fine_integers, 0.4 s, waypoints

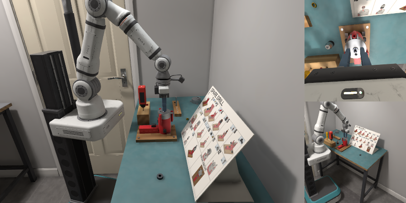R 465 41 163, 0 0 -100, 25 -97 0, 26. Camera 667 -790 564, -28 88 -39, 96 28 -5
46543,4073,16269,-31146,-3977,13,2570

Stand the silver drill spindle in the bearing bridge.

46679,10890,18100,-31145,-3980,22,2570
